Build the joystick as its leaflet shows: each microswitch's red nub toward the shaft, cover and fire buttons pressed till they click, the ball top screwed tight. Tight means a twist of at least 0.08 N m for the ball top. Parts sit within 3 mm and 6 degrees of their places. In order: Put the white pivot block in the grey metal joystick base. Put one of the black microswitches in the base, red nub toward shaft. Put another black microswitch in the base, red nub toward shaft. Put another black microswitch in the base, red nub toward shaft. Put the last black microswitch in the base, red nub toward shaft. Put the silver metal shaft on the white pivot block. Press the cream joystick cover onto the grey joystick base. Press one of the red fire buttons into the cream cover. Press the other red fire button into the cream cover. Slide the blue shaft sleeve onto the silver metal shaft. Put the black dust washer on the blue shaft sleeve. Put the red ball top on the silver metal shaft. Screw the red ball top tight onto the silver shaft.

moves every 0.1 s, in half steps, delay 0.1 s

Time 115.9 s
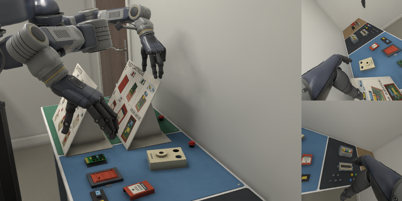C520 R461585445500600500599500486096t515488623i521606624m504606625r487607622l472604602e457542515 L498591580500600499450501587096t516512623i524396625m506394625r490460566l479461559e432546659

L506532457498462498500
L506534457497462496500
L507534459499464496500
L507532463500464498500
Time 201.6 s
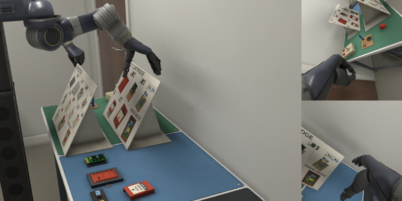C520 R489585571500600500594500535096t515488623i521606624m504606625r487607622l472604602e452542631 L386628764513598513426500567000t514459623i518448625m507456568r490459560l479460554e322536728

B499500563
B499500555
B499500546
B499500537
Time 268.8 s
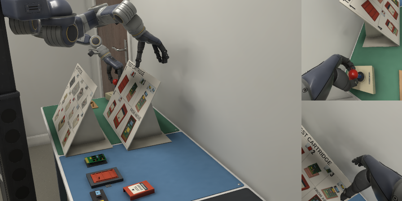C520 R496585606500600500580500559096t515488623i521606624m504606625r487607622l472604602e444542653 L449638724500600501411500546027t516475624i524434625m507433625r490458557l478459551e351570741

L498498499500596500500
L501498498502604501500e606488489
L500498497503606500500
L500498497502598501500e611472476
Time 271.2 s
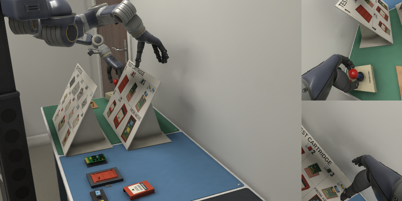C520 R496585606500600500580500559096t515488623i521606624m504606625r487607622l472604602e444542653 L449638724500600501408500540041t515481624i524425626m507426625r490460565l479461558e353560743

L500498497498452499500
Re500502500 L498498496500458500500e522458501
L498498496500460500500
L499500494498458499500
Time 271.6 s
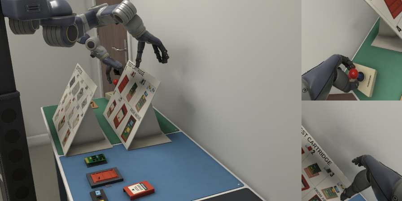C520 R496585606500600500580500559096t515488623i521606624m504606625r487607622l472604602e444543653 L448638724500600501400500505041t515481624i524425626m507426625r490460566l479461559e356550744

L501500496500446500500
L501500498500430500500e497582490
L502498501501416498500
L500496500500404500500e546580479
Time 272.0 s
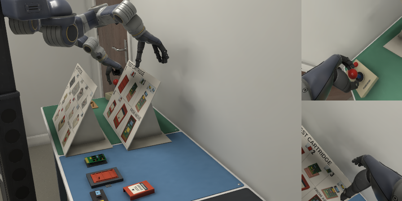C520 R496585606500600500580500559096t515488623i521606624m504606625r487607622l472604602e444543653 L449639724501600500408500460041t515481624i524425626m507426625r490460566l479461559e355567742

L501498498502394501500
L501500498502392501500e594556468
L500500497502392501500
L498498499502392501500e595540454
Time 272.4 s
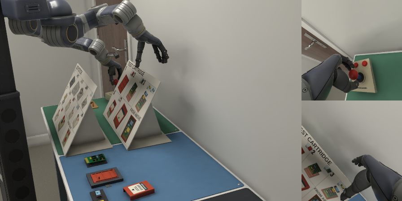C520 R496585606500600500580500559096t515488623i521606624m504606625r487607622l472604602e444543653 L449638724502600500464501407041t515481624i524425626m507426625r490460566l479461559e372580735

L495500496499396502500t499495500i500506500m500505500
L496500495499410502500e571522456
L496502495500432503500t500495500i500506500m500505500
L498500499500466503500t500495500i500506500m500505500
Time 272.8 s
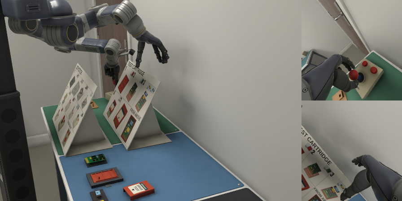C520 R496585606500600500580500559096t515488623i521606624m504606625r487607622l472604602e444543653 L449638724502600500529500404034t515478625i524429626m507429625r490460566l479461559e384585727

L498500499499498502500i500506500m500505500
L498500499500534500500t500501500i500501500m500506500
L498500499500564500500t501494499i499503499m500502499e459484532
L497500500500586500500t501487497i499505498m500503498r500500498l500500498
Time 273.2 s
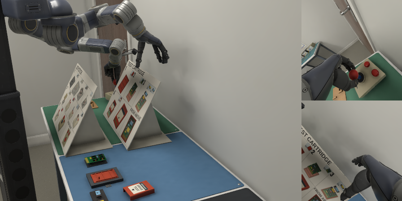C520 R496585606500600500580500559096t515488623i521606624m504606625r487607622l472604602e444543653 L449638724501600501527500404030t515478625i524433626m507434626r490460566l479461559e383584728

L497500498500600500500t501483496i499507498m500503498r500500497l501500497e422468547
L497498498500606500500t500486496i499506498
L498498499500606500500t500486497i499507498m499506498r500500497l501499497e407452540
L498498499500608500500t500485497i499508498r500500497
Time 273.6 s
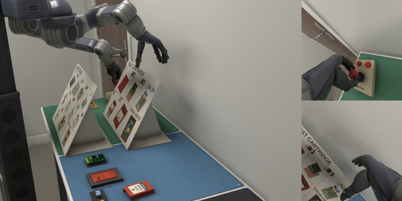C520 R496585606500600500580500559096t515488623i521606624m504606625r487607622l472604602e444543653 L449638724500600500462500407027t516475624i524433626m507433625r490460563l479461557e369579736

L497498498500606500500t500485496i499509498m500507497l500500498e425434526
L497498498498594499500r500500497l500500498
L498500499498584499500l500500498e482416517
L500498500498572499500
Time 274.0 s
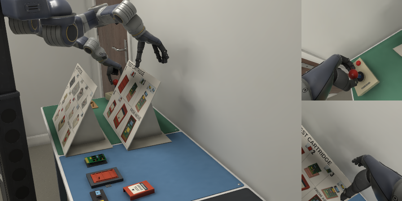C520 R496585606500600500580500559096t515488623i521606624m504606625r487607622l472604602e444543653 L448639723500600500405500469027t515475624i524433625m506433625r491460560l479460554e354560743

L500498500498554499500r500499498l500499498e525418506
L502498501498542499500
L500498503501538498500
L500498503501536498500r499499499l500499499e483538500
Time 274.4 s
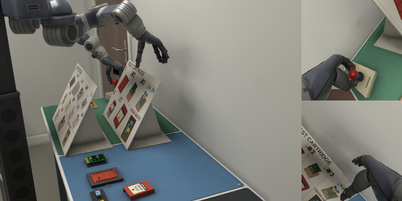C520 R496585606500600500580500559096t515488623i521606624m504606625r487607622l472604602e444542653 L449639724500600500400500509027t515475624i524433625m507433625r491459557l479459551e358547744

L500498500500540500500e470582497
L500498497500552500500e476602489
L500496497502566501500r500498499e494608481
L500498497501574498500
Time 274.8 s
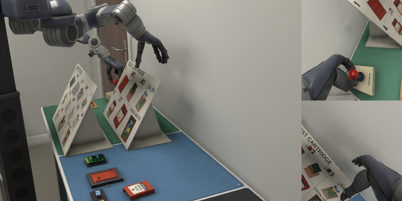C520 R496585606500600500580500559096t515488623i521606624m504606625r487607622l472604602e444543653 L449638724500600500410500543027t515475624i524433625m507433625r490459557l478458551e353567742

L500500497500586500500
L500498500502600501500
L500498497503606500500
L500498497503606500500e618482479
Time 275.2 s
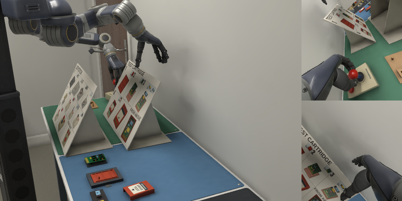C520 R496585606500600500580500559096t515488623i521606624m504606625r487607622l472604602e444543653 L449638724501600500458501591027t515475624i524433625m507433625r490457556l478458551e369573738

L500496497502594501500
L500496497502576501500
L498496499503546500500
hold
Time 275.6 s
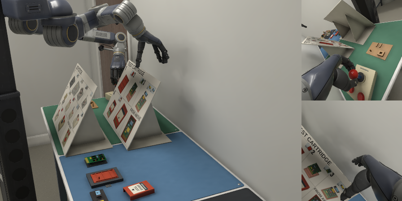C520 R497585606500600500580500559096t515488623i521606624m504606625r487607622l472604602e444543653 L449638724501600499520501598027t515475624i524433625m507433625r490457556l478458551e386570733

L497498500502502501500
hold
hold
Lt500488497i499507498m500505499
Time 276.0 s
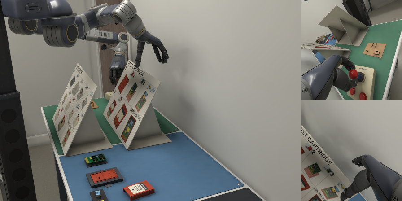C520 R496585606500600500580500559096t515488623i521606624m504606625r487607622l472604602e444543653 L449638724500600500523500597027t515475624i524433625m507433625r490457556l478458551e387569733

L500498497500496500500t500495499i499503499m500502499
Lt500501500i500499500m500499500
L498500499500494500500t500502500i500498500m500498500
L498500499501472498500t500503500i500497500m500497500e476500512
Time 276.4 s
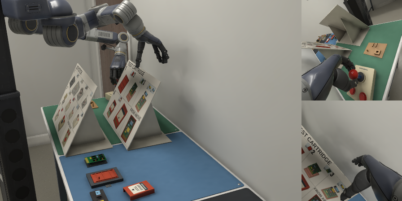C520 R496585606500600500580500559096t515488623i521606624m504606625r487607622l472604602e444543653 L449638724500600499520501598030t515477624i525432625m507431625r490457556l478458551e386570733

L498500499501442498500t500504500i500496500m500496500
L497498498500416500500t500505500i500494500m500495500r500501502l500501501
L497498498500400500500t500503500r500502506l501502506e395516524
L498498499498394499500i499497500r500502504l500502504
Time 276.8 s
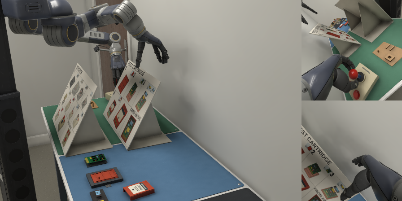C520 R496585606500600500580500559096t515488623i521606624m504606625r487607622l472604602e444543653 L449639724500600501462499593040t515481624i525426625m507426625r490458558l478459552e368572739

L498498499498396499500r500503504l500501503e404502511
L500498497500410497500r500502503l501501503e432476511
L500498497501424498500r500501503l501501503
L498498496500432500500r500500502e477456510
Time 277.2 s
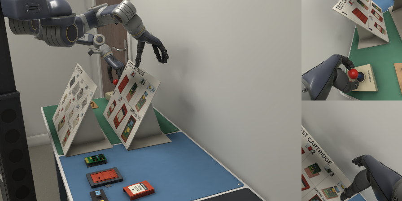C520 R496585606500600500580500559096t515488623i521606624m504606625r487607622l472604602e444543653 L449639724500600501415500553041t515482624i524425625m507426625r490461563l479461557e354570741

L498500496498438499500r500500502l500500502
L498500496498442499500r500500502e490486503
L499498494498444499500r500499501e486534492
L499498494500442500500r500499501e484572481
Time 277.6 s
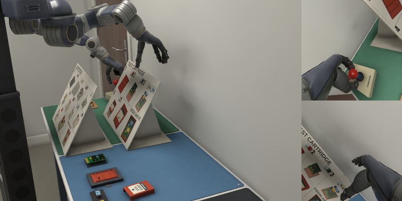C520 R496585606500600500580500559096t515488623i521606624m504606625r487607622l472604602e444543653 L449639723501600500400501504041t515482624i524425625m507426625r490461565l479461559e349566742

L498498499500432500500
L500498500500422500500
L502498501502412501500
L503500500502402501500e565568466
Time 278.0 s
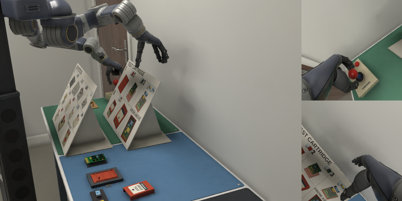C520 R496585606500600500580500559096t515488623i521606624m504606625r487607622l472604602e444543653 L449638724501600499415500448041t515482624i524425625m507426625r490460566l479461559e351583736

L501500498502394501500
L498500499502392501500e601538466
L497500498500392503500e607518468
L498500499500392503500
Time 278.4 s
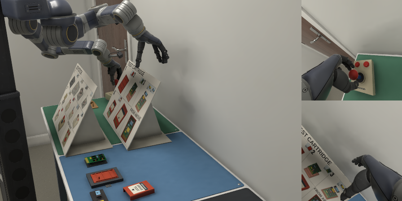C520 R496585606500600500580500559096t515488623i521606624m504606625r487607622l472604602e444543653 L449638724502600500479500402041t515482624i524425625m507426625r490460566l479461559e370592728

L498500496500396503500e595512454
L496502495500408503500e582492467
L498500496499416502500t500497500i500503500m500502500e576444499
L498498499499422502500t500495500i500505500m500505500e569418514
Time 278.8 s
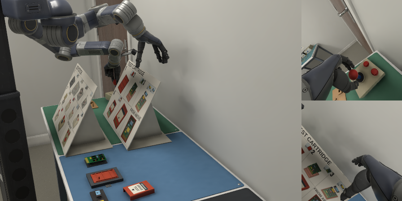C520 R496585606500600500580500559096t515488623i521606624m504606625r487607622l472604602e444543653 L449639723501600500549500413041t515481624i524425625m507426625r490460566l479461559e388589722

L497496500500428500500i500505500e558426509
L498496499500454500500t500496500i500505500m500505500
L498496499500488500500t500496500i500505500m500505500e512484501
L496498499500524500500t500496500i500505500m500505500
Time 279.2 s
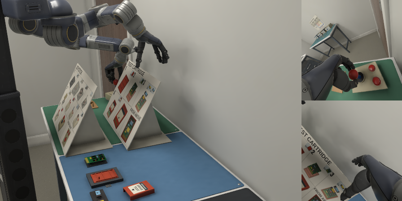C520 R496585606500600500580500559096t515488623i521606624m504606625r487607622l472604602e444543653 L449638724500600501575500434030t515477624i524432626m507431625r490460566l479461559e395579723

L497498500500552500500t501500500i500501500m499500500
L498500499499576502500t501493499i500503499m500502499r500500499e464482531
L498500499500590500500t501485496i499506498m500506497r500500497l500499498
L497500498500564500500t501479494i499510497m500509496l501500497
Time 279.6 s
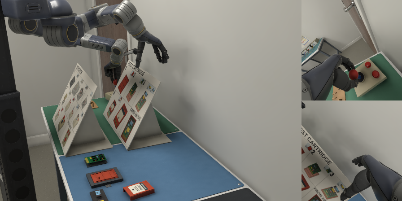C520 R496585606500600500580500559096t515488623i521606624m504606625r487607622l472604602e444542653 L449638724501600501531500405028t516476624i524433625m506432625r490460565l479461559e388576730

L497502498500528500500r500500497l501499497
L500502500500540500500t500480495i499511497m499510497r500500497l501499498e480482517
L500500500500574500500t500481495r500500497l500500498
L497500500500594500500r500500497l500500498e430460540
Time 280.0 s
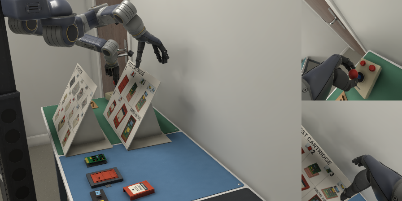C520 R496585606500600500580500559096t515488623i521606624m504606625r487607622l472604602e444543653 L449639724500600500501500400026t515474624i524433625m506433625r490460562l479460556e384574733

L496500499500600500500r500500497l500500498
L497502498500602500500e419450532
L498502499500602500500r500499498l500499498
L498502499500602500500e438430519
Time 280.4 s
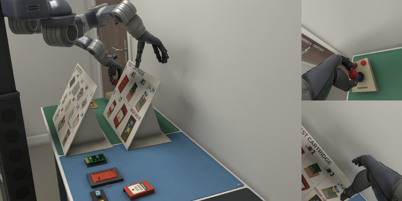C520 R496585606500600500580500559096t515488623i521606624m504606625r487607622l472604602e444543653 L449639724500600501424500435026t515475624i524434625m506433625r491460558l479460553e363561742

L497502498498600499500
L497500500498572499500r499499499l500499499
L499500502498536499500
L500500500498518499500e514466498
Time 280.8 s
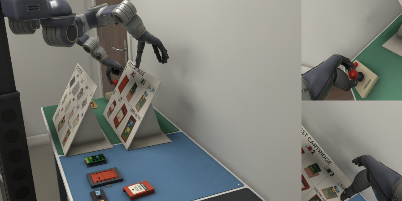C520 R496585606500600500580500559096t515488623i521606624m504606625r487607622l472604602e444543653 L449639724500600500401500484026t515475624i524434625m506433625r490459557l478459552e360546744

L500500500500514500500r500499499
L498500499500514500500
L498500499500514500500
L500502497500516500500
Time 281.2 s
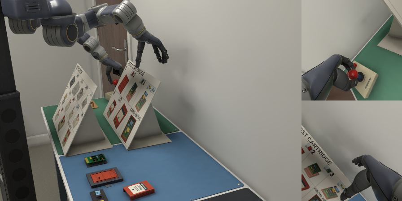C520 R496585606500600500580500559096t515488623i521606624m504606625r487607622l472604602e444543653 L449639724501600500400501495026t515475624i524434625m506433625r490458556l478458551e364539743

L500502497500516500500
L502498501501514498500e555444476
L505498504502512497500
L501498498500514500500e554456471
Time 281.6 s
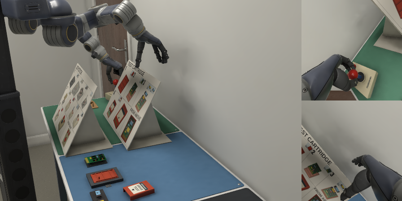C520 R496585606500600500580500559096t515488623i521606624m504606625r487607622l472604602e444543653 L449639724502600501400502506026t515475624i524434625m506433625r490458556l478458551e373529739

L499498494499518502500e540472480
L496500495499520502500e515494494
L495500496499536502500e504508501
L496500499499552502500
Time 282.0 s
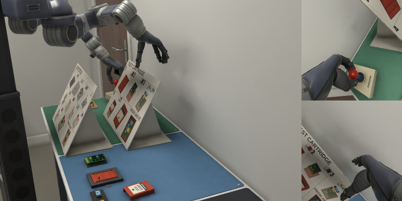C520 R496585606500600500580500559096t515488623i521606624m504606625r487607622l472604602e444543653 L449639724501600500403501525026t515475624i524434625m506433625r490458556l478458551e377526736

L496500499502538501500e506514502
hold
L498500499500502500500
hold
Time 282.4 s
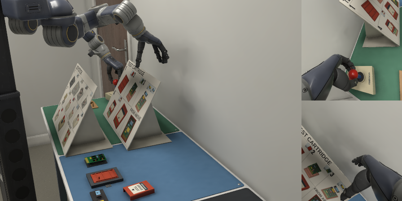C520 R496585606500600500580500559096t515488623i521606624m504606625r487607622l472604602e444543653 L449639724501600500409500541026t515475624i524434625m506433625r490458556l478458551e377528737

hold
L500500497500522500500e499514504
L500500497500540500500e498528509
L498500499500536500500e496530509
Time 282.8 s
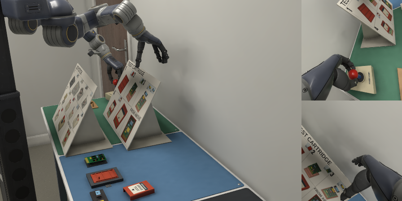C520 R496585606500600500580500559096t515488623i521606624m504606625r487607622l472604602e444543653 L449639724501600500416501554026t515475624i524434625m506433625r490458556l478458551e377530738

L498500499500524500500
L498500499500512500500e498512503
hold
Lt498480494i498511497m501509497r500499499
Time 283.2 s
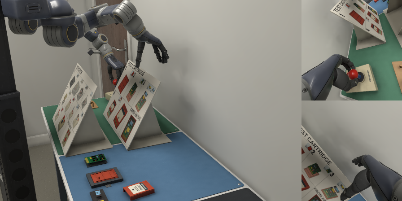C520 R496585606500600500580500559096t515488623i521606624m504606625r487607622l472604602e444543653 L449639724501600500423501563026t516475624i524434625m505434625r490458556l478458551e376533739

hold
L498500499500504500500
L498500499500522500500e502522504
L500500497500538500500e500540507
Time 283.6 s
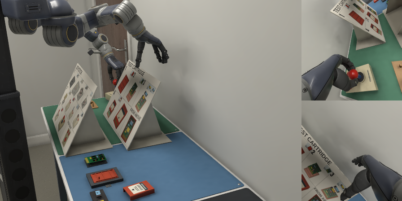C520 R496585606500600500580500559096t515488623i521606624m504606625r487607622l472604602e444543653 L449639724501600500427501569026t516475624i524434625m506433625r490457556l478458551e376535739

L498500499500534500500e501538506
L498500499500524500500e502532504
L498500499502514501500
hold
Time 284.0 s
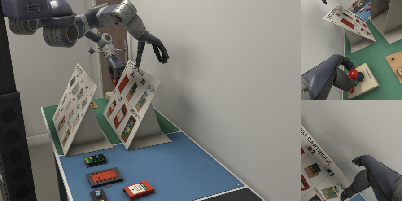C520 R496585606500600500580500559096t515488623i521606624m504606625r487607622l472604602e444543653 L449639724501600500441500581026t516475624i524434625m506433625r490457556l478458551e376541740

hold
hold
L497498498500514500500e506522502
L497498498500526500500t497480494m500508497
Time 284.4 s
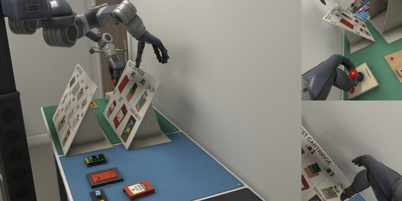C520 R496585606500600500580500559096t515488623i521606624m504606625r487607622l472604602e444543653 L449639724500600500443500582026t517475624i524434625m506433625r490457556l478458551e376541740

L498500499500524500500
L500500497500518500500t494480494i498511497
hold
L497500498500504500500
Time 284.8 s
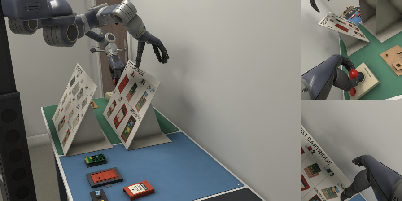C520 R496585606500600500580500559096t515488623i521606624m504606625r487607622l472604602e444543653 L449639724501600500455500590026t519475624i523433625m506434625r490457556l478458551e378544740

Lt492480494
L498500499
L498500499500504500500
L498498499500516500500t491480494
L500498497500528500500
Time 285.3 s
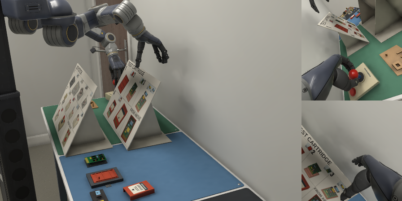C520 R496585606500600500580500559096t515488623i521606624m504606625r487607622l472604602e444543653 L449639724500600499458501591027t518475624i523433625m506434625r490457556l478458551e379545739

L500500497500526500500
L500500497500518500500t490480493
hold
hold
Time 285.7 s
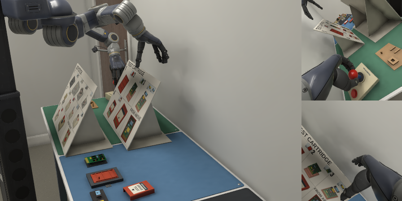C520 R496585606500600500580500559096t515488623i521606624m504606625r487607622l472604602e444543653 L449639724500600499472501596026t518475624i523433625m506434625r490457556l478458551e382546738

L500498497501476498500
L500498497501448498500
L498500499500438500500
L500498500500440500500t496486496i500507498m500508497
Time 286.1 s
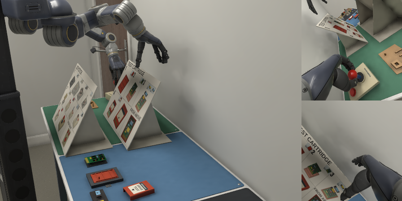C520 R496585606500600500580500559096t515488623i521606624m504606625r487607622l472604602e444543653 L449639724501600500448500585026t512474624i523435625m506432625r490457556l478458551e375543741

L500498500500462500500t502496499i500502499m500504499
L500500500500486500500t506501501i500498501m499501500
L498500499500496500500t505502501i499496501m499499500
L497496498500496500500t503503500i499495500m500497500
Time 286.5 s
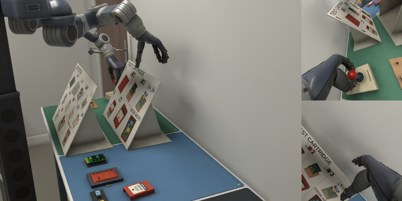C520 R496585606500600500580500559096t515488623i521606624m504606625r487607622l472604602e444543653 L449639724501600500429501571029t512476624i524434625m506431625r490457556l478458551e372540741

L497484498t501503500i500495500m500496500
L498470496t501506500i500492500m500494500r500502504l500501501
L500468497i501494500l500502505
L500476497t501503500r500502507l500501504
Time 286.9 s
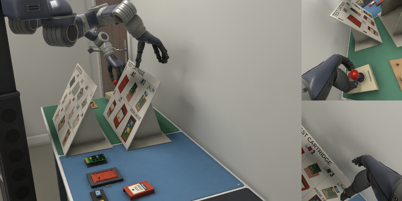C520 R496585606500600500580500559096t515488623i521606624m504606625r487607622l472604602e444543653 L449635724501600500428501569040t514481624i523426626m506425626r490458557l478459552e371536741

L500482497l500501503
L500488497r500500504l500500502
L498492499r500500502
Lr500500502l501500502
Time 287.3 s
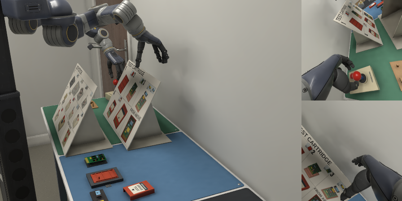C520 R496585606500600500580500559096t515488623i521606624m504606625r487607622l472604602e444543653 L449632724500600500428501570044t515482624i524424625m506424626r490459564l478460556e370534741

Lr500500502
Ll501500502
hold
hold
Ll500501501
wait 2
Le495514504
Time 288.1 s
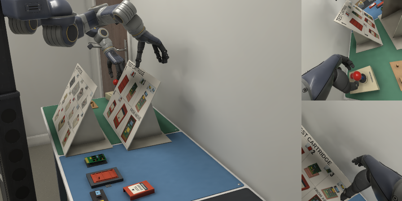C520 R496585606500600500580500559096t515488623i521606624m504606625r487607622l472604602e444543653 L449631724500600500428501570044t515482624i524424625m506424626r490459566l479461560e370534741

Le484528508
Le480538510
Le476540509
Le480540507
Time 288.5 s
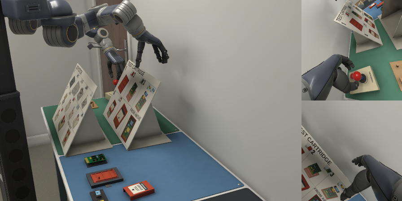C520 R496585606500600500580500559096t515488623i521606624m504606625r487607622l472604602e444543653 L449631724501600500428501570044t515482624i524424625m506424626r490459566l479461560e365541743

L495496496e481538506
L479484494e472512504
L459470492e456482502
L446460489e450470500
